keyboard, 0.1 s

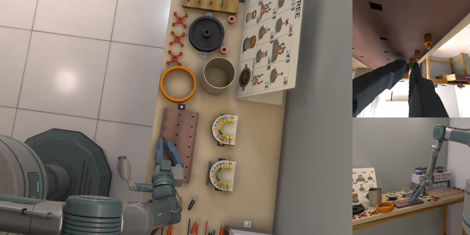R -29 1267 80, -5 61 79, -98 -20 9, 11. Base. Camera 1301, 1 99 13, 100 -1 0

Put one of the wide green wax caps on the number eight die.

> f1 x4
